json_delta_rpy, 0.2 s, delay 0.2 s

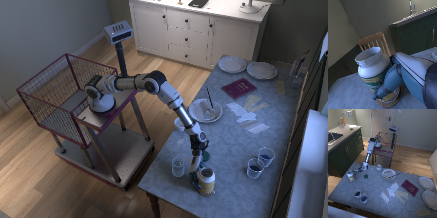R 1059 -274 816, 74 -31 -60, -37 -93 2, 75, tips 15 0 126, 21 89 126, 4 91 125, -13 88 122. Camera 1238 -916 2028, -37 60 -71, 88 48 -6

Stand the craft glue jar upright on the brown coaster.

{"arm": {"grip": 0.81, "thumb": {"thumb_x": 0.4, "thumb_y": -17.4, "thumb_z": -1.1}, "index": {"index_x": 0.0, "index_y": 12.2, "index_z": 0.0}, "middle": {"middle_x": 0.0, "middle_y": 8.1, "middle_z": 0.0}, "ring": {"ring_x": -0.2, "ring_y": 5.1, "ring_z": 0.0}}}
